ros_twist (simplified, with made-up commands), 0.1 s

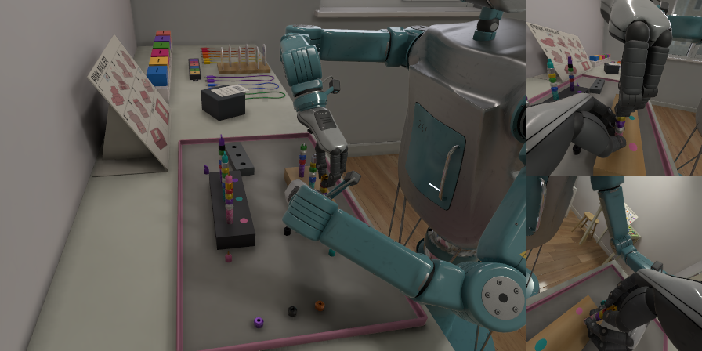R 436 80 135, 0 -1 -100, -24 97 -1, 6, tips 15 37 123, 23 56 124, 6 60 125. L 439 81 65, -64 -36 -67, -49 87 -1, 5, tips 15 -35 124, 24 -54 125, 5 -56 125. Base. Camera 686 693 547, -17 -83 -54, -98 18 3

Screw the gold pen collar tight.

right_twist: {linear: {x: -0.004, y: 0.001, z: 0.006}, angular: {x: -0.03, y: 0.00, z: -1.59}}
right_gripper: {position: 0.000}
right_thumb: {thumb_x: 0.000, thumb_y: 0.000, thumb_z: 0.000}
right_index: {index_x: 0.000, index_y: 0.000, index_z: 0.000}
right_middle: {middle_x: 0.000, middle_y: 0.000, middle_z: 0.000}
left_twist: {linear: {x: 0.000, y: 0.000, z: 0.000}, angular: {x: 0.00, y: 0.00, z: 0.00}}
left_gripper: {position: 0.000}
left_thumb: {thumb_x: 0.000, thumb_y: 0.000, thumb_z: 0.000}
left_index: {index_x: 0.000, index_y: 0.000, index_z: 0.000}
left_middle: {middle_x: 0.000, middle_y: 0.000, middle_z: 0.000}
cmd_vel: {linear: {x: 0.000, y: 0.000}, angular: {z: 0.00}}
